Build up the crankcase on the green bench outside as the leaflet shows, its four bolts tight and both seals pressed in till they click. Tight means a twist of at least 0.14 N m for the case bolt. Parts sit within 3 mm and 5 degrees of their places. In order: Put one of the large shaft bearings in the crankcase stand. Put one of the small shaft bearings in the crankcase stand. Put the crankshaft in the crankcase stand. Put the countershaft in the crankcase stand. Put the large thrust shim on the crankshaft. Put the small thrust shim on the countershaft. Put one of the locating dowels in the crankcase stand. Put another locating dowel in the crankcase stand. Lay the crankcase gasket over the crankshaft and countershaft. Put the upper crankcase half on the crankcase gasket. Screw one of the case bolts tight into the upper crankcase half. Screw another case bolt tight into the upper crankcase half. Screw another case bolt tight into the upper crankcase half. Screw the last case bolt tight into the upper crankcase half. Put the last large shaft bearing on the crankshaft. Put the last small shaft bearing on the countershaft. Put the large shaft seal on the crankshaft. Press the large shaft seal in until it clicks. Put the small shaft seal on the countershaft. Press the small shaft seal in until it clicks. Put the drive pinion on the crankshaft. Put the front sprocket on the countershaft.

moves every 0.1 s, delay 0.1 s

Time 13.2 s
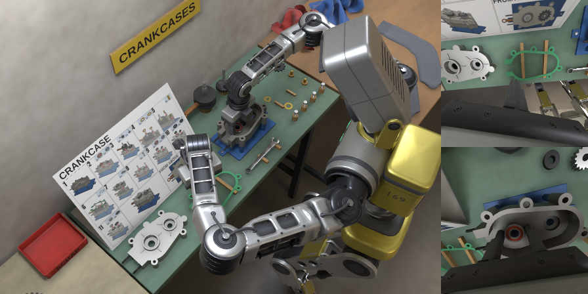C556 R514805477500600500565500576045e570738521 L487789411500600500586500551000e501725342

R500499500
R500496500
R500492500
R500491500
R500493500
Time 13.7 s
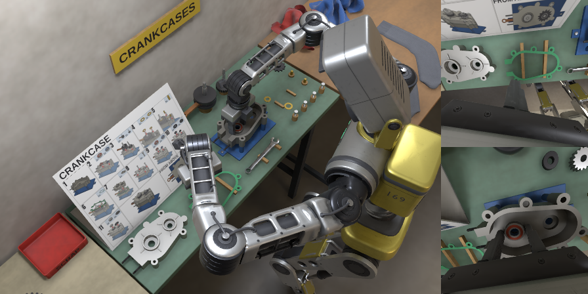C556 R514803477500600500565500576045e570737521 L487789411500600500586500551000e501725342

hold
hold
R500500500500500500475
hold
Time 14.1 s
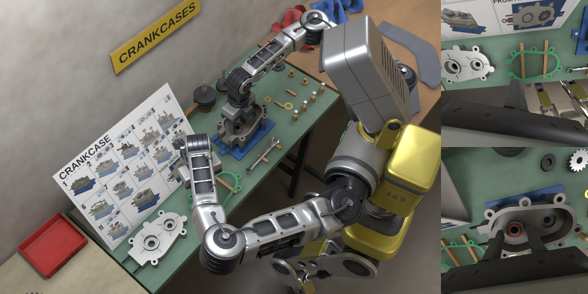C556 R514802477500600500565500576045e570736521 L487789412500600500586500551000e501725342

hold
hold
R500501500
R500504500
R500508500
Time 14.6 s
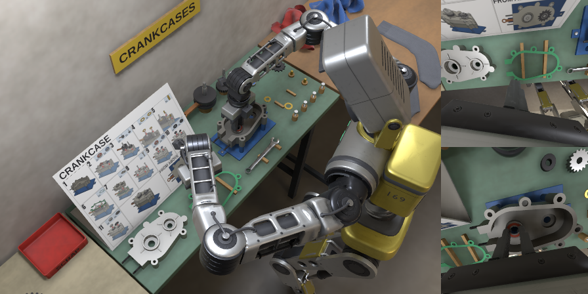C556 R514802477500600500565500576020e570736521 L487789412500600500586500551000e501725342

R500510500
R500513500e500503500
R500515500
R500516500
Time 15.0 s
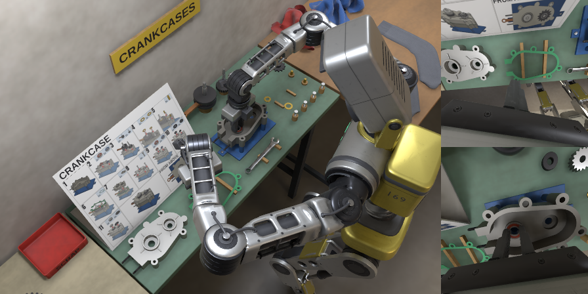C556 R514804477499600500565500576020e570737521 L487789411500600500586500551000e501725342

R500517500
L499501501500500500500
hold
hold
